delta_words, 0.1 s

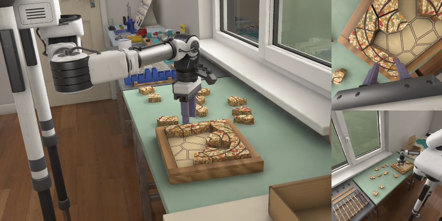R 41 458 1103, 0 100 0, -42 0 -91, 45. Base. Camera 542, -3 37 93, 100 7 0

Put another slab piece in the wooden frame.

R right 0 tipaway 0 open 9
